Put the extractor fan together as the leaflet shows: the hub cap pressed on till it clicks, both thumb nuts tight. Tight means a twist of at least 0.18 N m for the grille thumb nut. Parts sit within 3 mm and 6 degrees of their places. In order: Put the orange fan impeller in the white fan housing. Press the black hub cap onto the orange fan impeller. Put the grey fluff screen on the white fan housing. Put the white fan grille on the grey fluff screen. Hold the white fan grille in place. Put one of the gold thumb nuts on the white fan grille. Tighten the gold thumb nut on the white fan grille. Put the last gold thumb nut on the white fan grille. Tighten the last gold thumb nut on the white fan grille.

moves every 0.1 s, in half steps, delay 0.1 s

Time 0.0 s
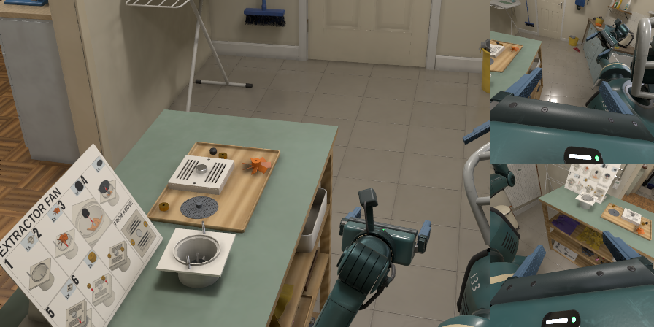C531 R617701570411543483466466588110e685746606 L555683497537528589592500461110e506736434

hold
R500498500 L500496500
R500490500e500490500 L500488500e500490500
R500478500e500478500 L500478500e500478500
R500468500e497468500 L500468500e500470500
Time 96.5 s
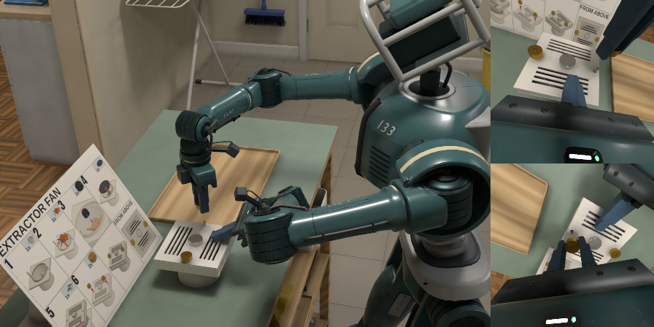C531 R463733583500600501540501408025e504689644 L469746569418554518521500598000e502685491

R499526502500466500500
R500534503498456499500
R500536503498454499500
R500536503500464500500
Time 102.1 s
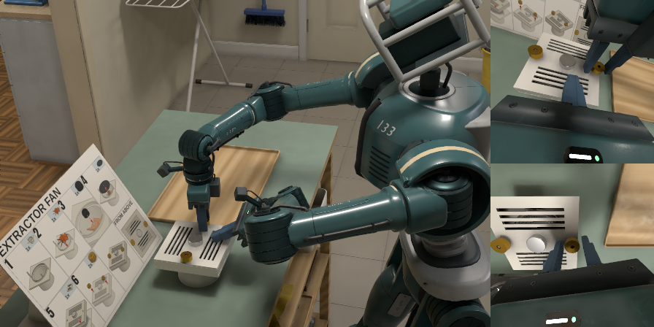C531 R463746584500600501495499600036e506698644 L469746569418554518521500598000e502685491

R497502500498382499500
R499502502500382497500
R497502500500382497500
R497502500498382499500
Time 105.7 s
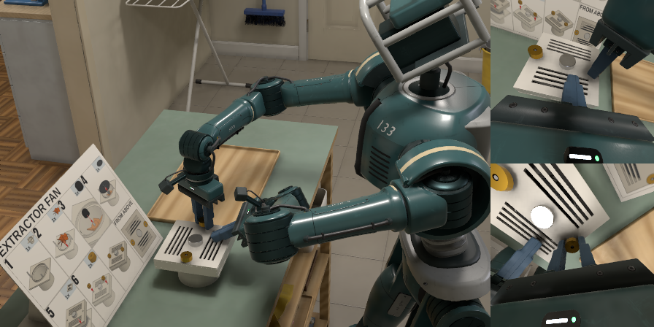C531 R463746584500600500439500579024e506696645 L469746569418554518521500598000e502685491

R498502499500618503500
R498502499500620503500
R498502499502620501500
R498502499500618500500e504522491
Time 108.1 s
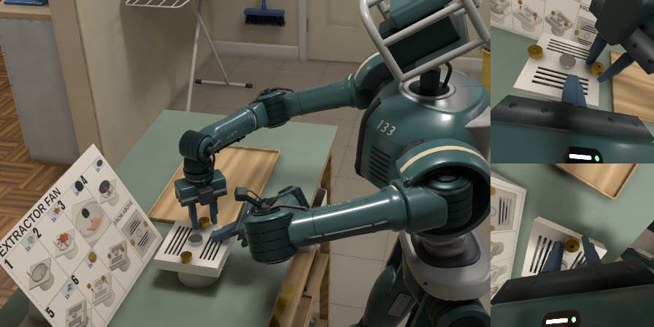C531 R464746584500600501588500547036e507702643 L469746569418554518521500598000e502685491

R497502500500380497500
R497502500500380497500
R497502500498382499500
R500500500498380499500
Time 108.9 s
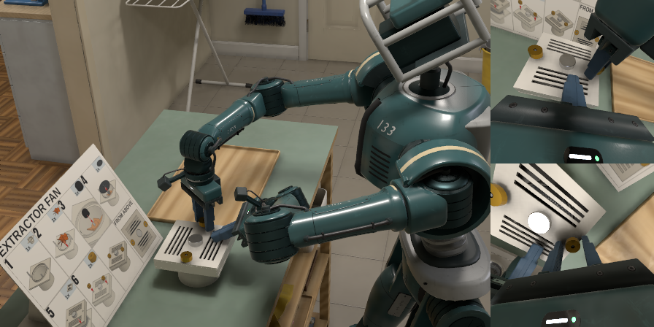C531 R464746584499600501436499577036e506695645 L469746569418554518521500598000e502685491

R499502502500380497500
R499502502500380497500
R497502500500380497500
R497502500500380497500
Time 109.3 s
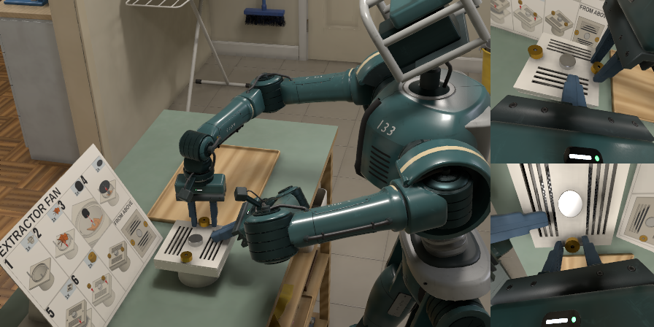C531 R464746584500600501400500499036e505693646 L469746569418554518521500598000e502685491

R497500500500380497500
R497502500500380497500
R498502499500380497500
R498502499500378497500
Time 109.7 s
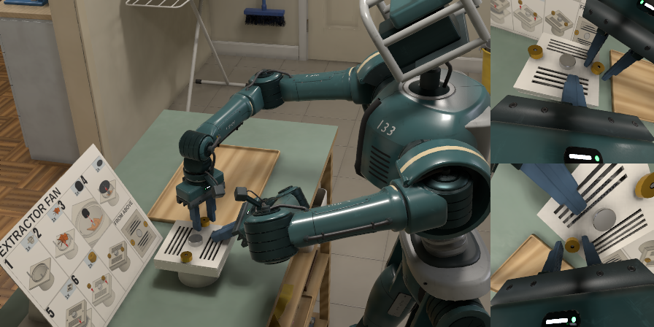C531 R463746584500600501438501422036e505691646 L469746569418554518521500598000e502685491

R497502500500382497500
R497502500500382497500
R499502502500382497500
R499502502498388499464
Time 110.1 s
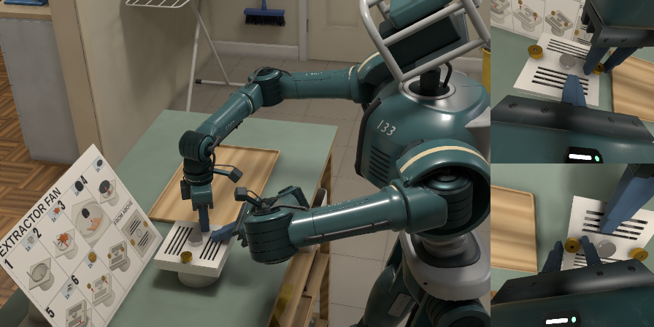C531 R463746584500600501522501403036e505689646 L469746569418554518521500598000e502685491

R497500500498430499500
hold
hold
R498502499500508500500
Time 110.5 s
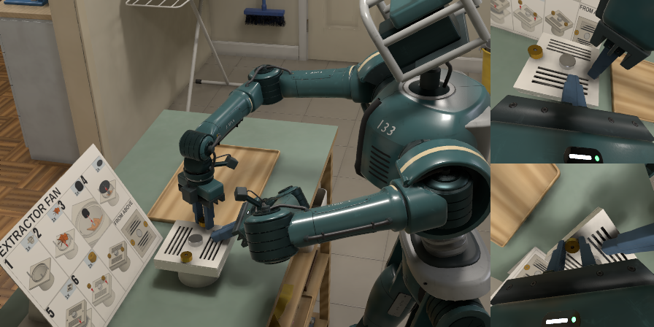C531 R464746584500600500569501428025e505688646 L469746569418554518521500598000e502685491

R498502499500550500500
R497502500502594501500
R497502500502616501500
R497502500502620501500
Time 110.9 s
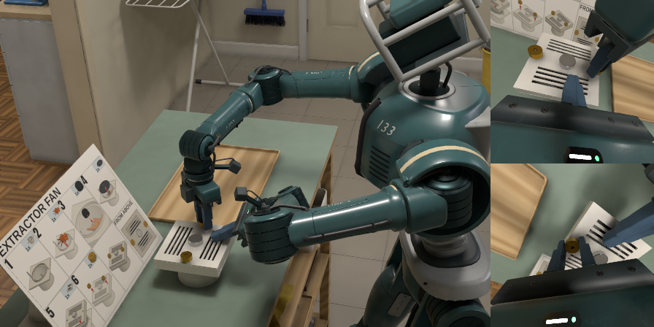C531 R464746584500600500540500408025e505688646 L469746569418554518521500598000e502685491

R497502500500620503500
R497502500502620504500
R497502500502620501500
R497502500502620501500
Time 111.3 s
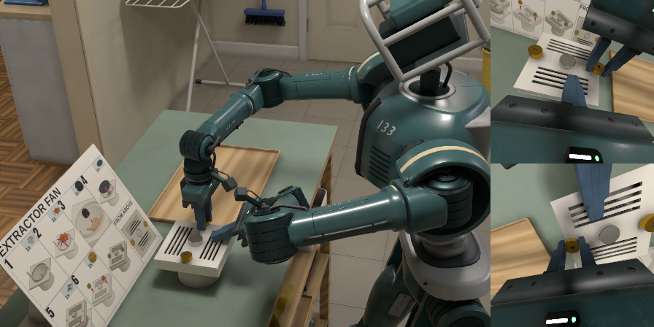C531 R464746584499600500454500411025e505690646 L469746569418554518521500598000e502685491

R497502500502620501500
R497502500502620501500
R497502500500620503500
R499502502500620503500
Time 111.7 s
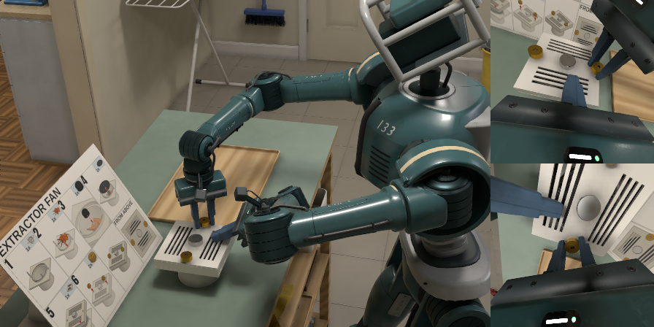C531 R464746584500600501402500480025e505692645 L469746569418554518521500598000e502685491

R499502502500622503500
R499502502500620503500
R497502500500620503500
R497502500502620501500e504520495
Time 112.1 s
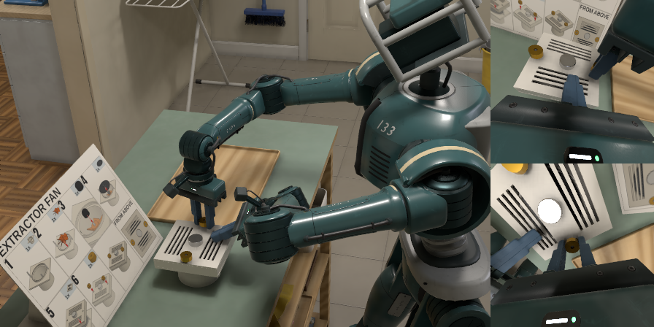C531 R463746584500600501423499564025e506695645 L469746569418554518521499598000e502685491

R498502499502620501500
R498502499500620503500
R498502499500618503500
R498502499502620501500
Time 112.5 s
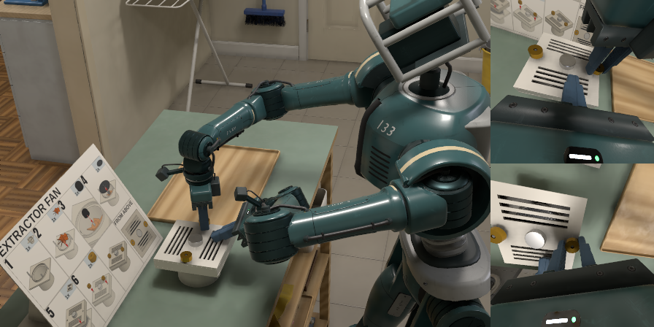C531 R463746584500600500501500600024e507698645 L469746569418554518521500598000e502685491

R498502499502618501500
R498502499502620501500
R498502499500620500500
R498502499500620500500
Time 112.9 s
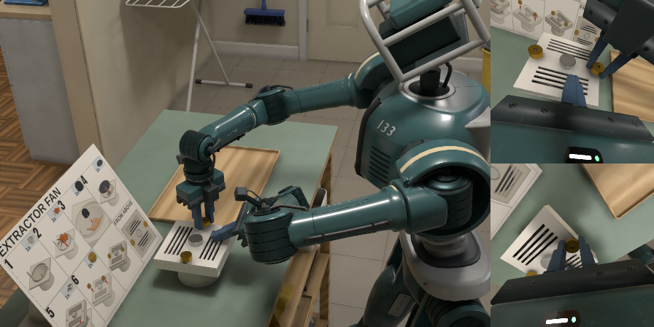C531 R463746584500600501579500562024e507702644 L469746569418554518521500598000e502685491

R498502499500618503500
R497502498500612503500
R497502498500570500500
hold
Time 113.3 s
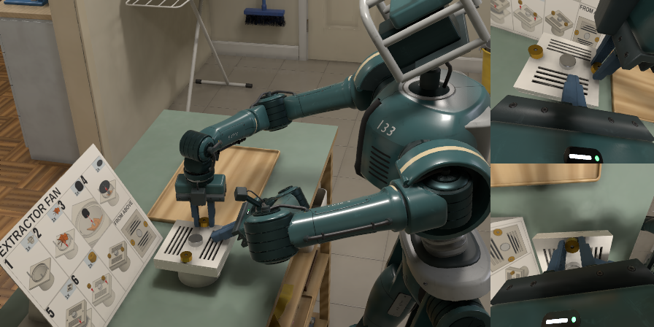C531 R464746584499600501598501480024e508705642 L469746569418554518521500598000e502685491

R497502500500504500500
hold
hold
R497502500500500500513
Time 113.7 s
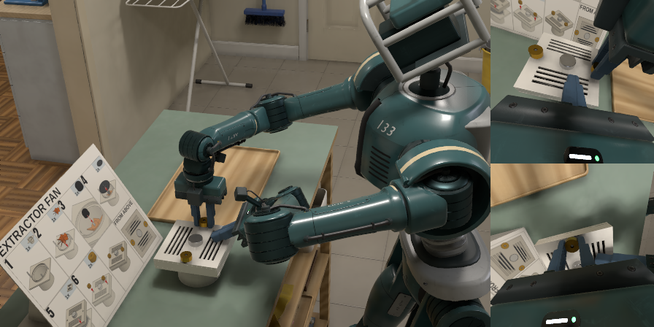C531 R464746584500600501595500468023e508706642 L469746569418554518521500598000e502685491

hold
hold
hold
R498502499500490500500
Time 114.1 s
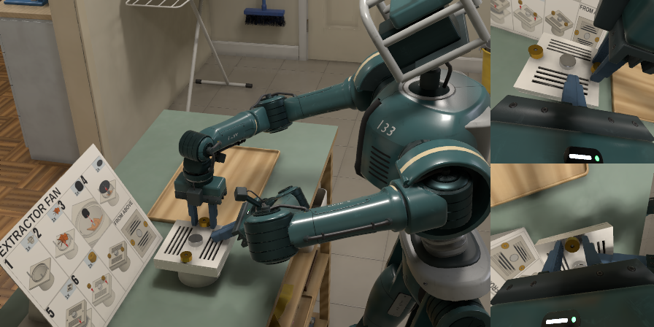C531 R463746584500600501595500468036e508706642 L469746569418554518521500598000e502685491

R500502500498450499500
R499502502500406497500
R497502500501386498500
R496500499498380499500
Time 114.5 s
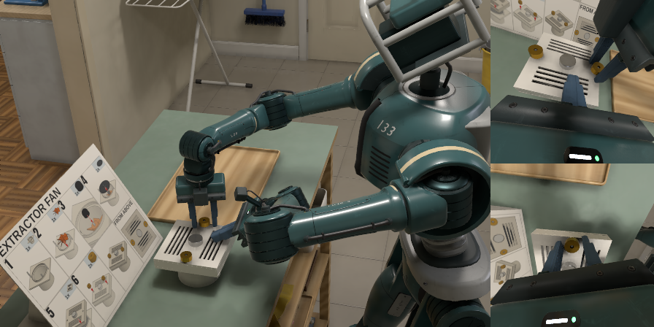C531 R464747584500600501599500515036e508704643 L469746569418554518521500598000e502685491

R497502500500382497500
R497502500500382497500
R499502502500380497500
R497500500498380499500
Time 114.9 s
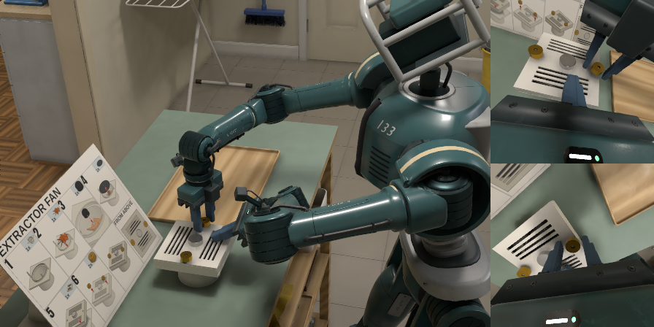C531 R463747584500600501551499586036e507700644 L469746569418554518521500598000e502685491

R498502499498380499500
R498502499500380497500
R497502500500382497500
R497502500500382497500
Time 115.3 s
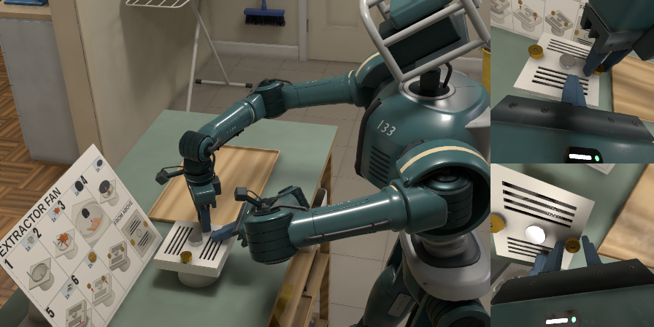C531 R463746584500600501465499594036e506697645 L469746569418554518521500598000e502685491

R497500500498380499500
R498500499498382499500
R499502502500382497500
R499502502500378497500
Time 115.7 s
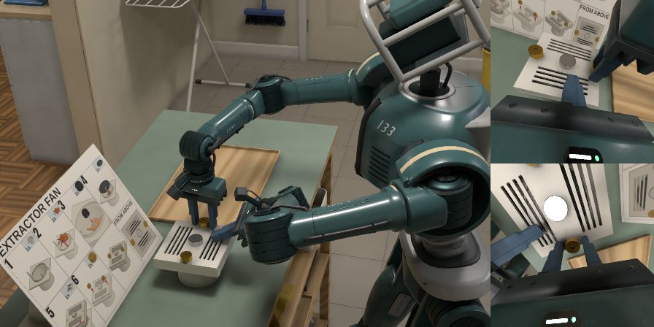C531 R464746584500600501405499532036e506694645 L469746569418554518521500598000e502685491

R497502500500380497500
R497502500500380497500
R497502500498380499500
R497502500498382499500
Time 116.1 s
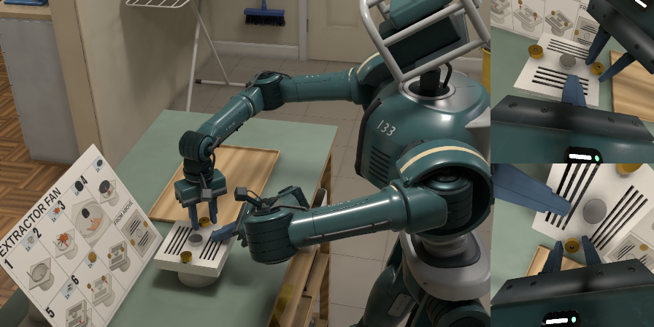C531 R464746584500600501416500446036e505692645 L469746569418554518521500598000e502685491

R497502500500380497500
R498502499500380497500
R498502499500380497500
R499502502501382498500
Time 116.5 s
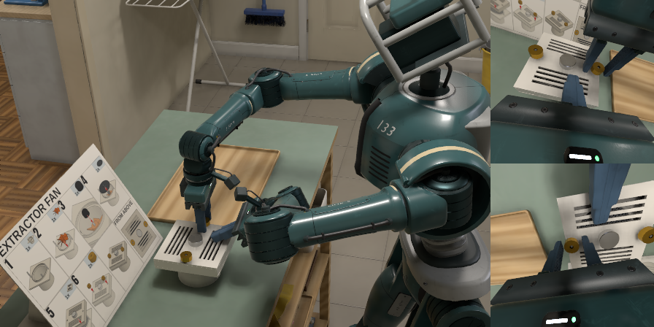C531 R464746584500600500490500401036e505690646 L469746569418554518521500598000e502685491

R499502502500380497500
R497500500500386497464
R497500500500430500500
hold
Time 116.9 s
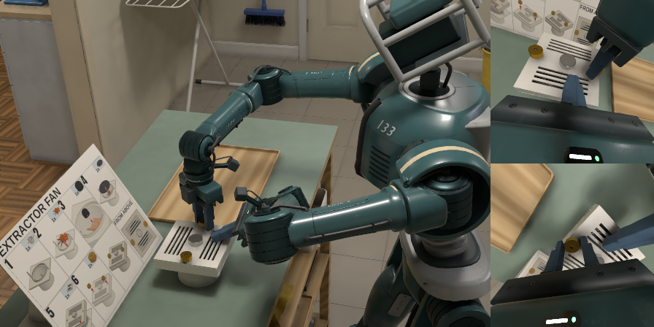C531 R463746584500600501566501425027e505688646 L469746569418554518521500598000e502685491

hold
R498504499500508500500
R498504499500550500500
R498504499500594500500
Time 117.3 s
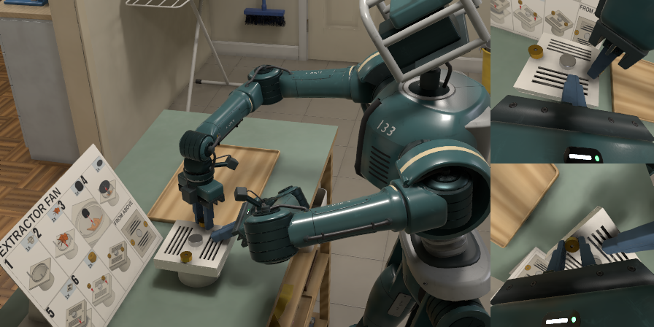C531 R463746584499600501564501423025e505688646 L469746569418554518521500598000e502685491

R498504499500614500500
R498504499500622503500
R498504499500622503500
R498504499502620501500
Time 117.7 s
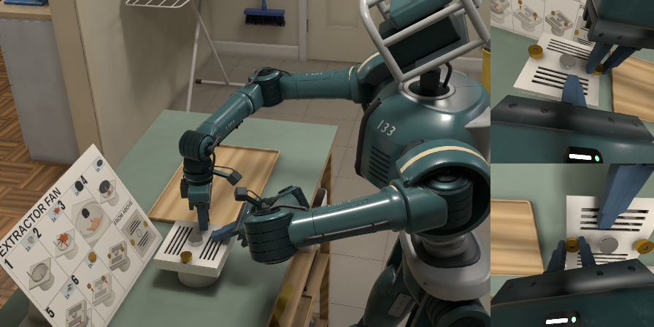C531 R463746584499600500485500401025e505689646 L469746569418554518521500598000e502685491

R498504499502618501500
R498504499502620501500
R498504499500622503500
R498504499500618503500
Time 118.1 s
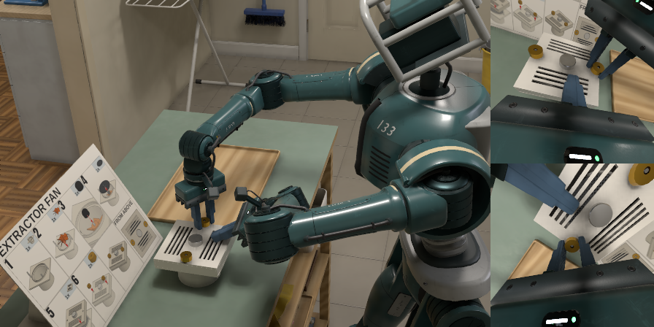C531 R464746584500600501414500450025e505691646 L469746569418554518521500598000e502685491

R498504499499620502500
R497504498499620502500
R497504498500620503500
R497504498500620503500
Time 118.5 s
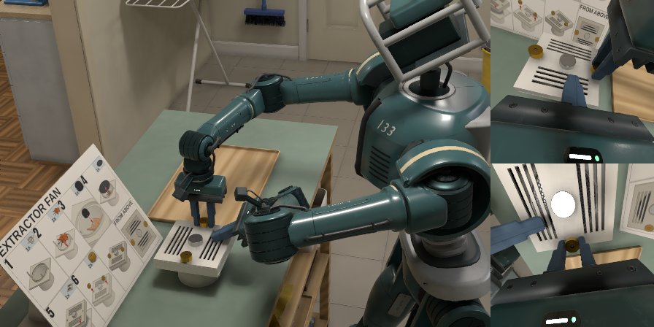C531 R464746584500600501407500536025e506693646 L469746569418554518521500598000e502685491

R497502498500618503500
R497502498500618503500
R497502498500620503500
R497502498500620503500
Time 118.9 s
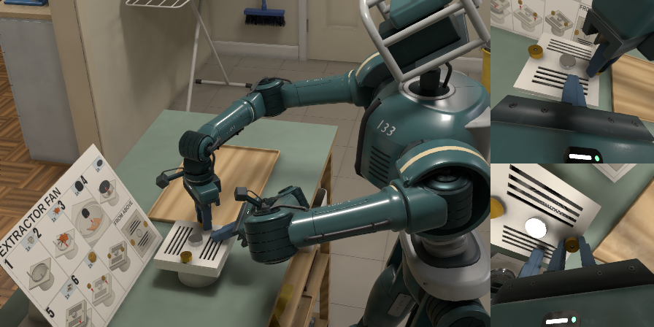C531 R464746584500600501468500595025e506696645 L469746569418554518521500598000e502685491

R497502498500620503500e505522494
R497502498500622503500
R497502498502620501500
R497502498502620501500
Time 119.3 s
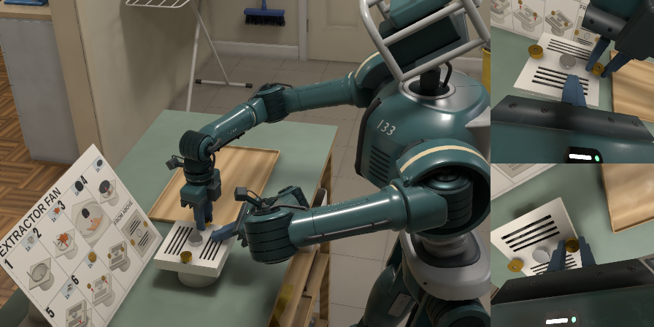C531 R464747584500600500554500584025e507700644 L469746569418554518521500598000e502685491

R497502498502620501500
R497502498502618501500
R497502498500620503500
R498502499500610503500
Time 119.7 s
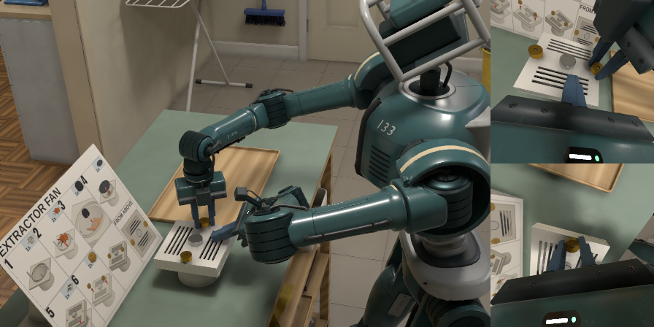C531 R464747584500600501599500511025e508703643 L469746569418554518521500598000e502685491

R498502499499572502500
hold
R498502499500504500500
hold
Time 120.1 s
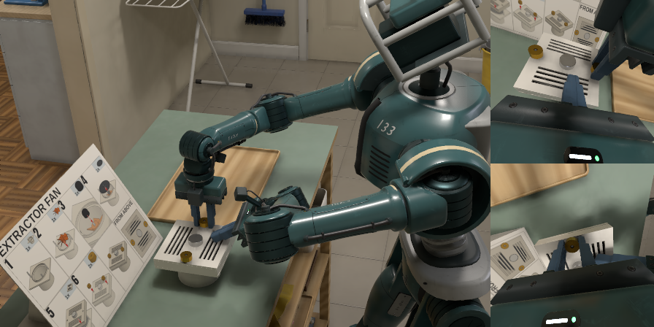C531 R464747584500600501595500468025e508706642 L469746569418554518521500598000e502685491

hold
R498502499500500500511
hold
hold
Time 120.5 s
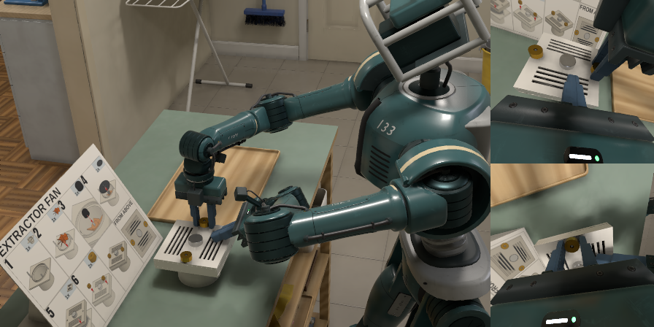C531 R464747584500600501595501468032e508706642 L469746569418554518521500598000e502685491

hold
R497502500500492500500
R497502500498452499500
R497502500500410497500
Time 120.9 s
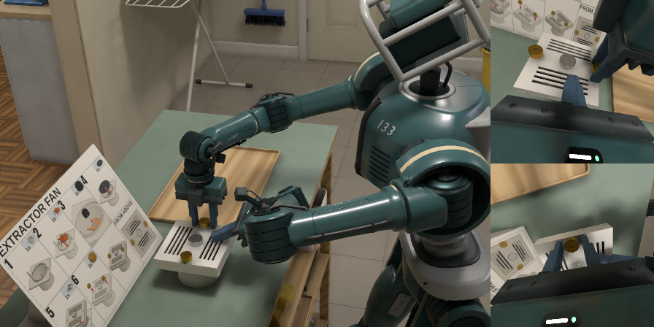C531 R464747584499600501597501474036e508706642 L469746569418554518521500598000e502685491

R496502502500390497500
R497500500498386499500
R499500502498386499500
R499502502501388498500
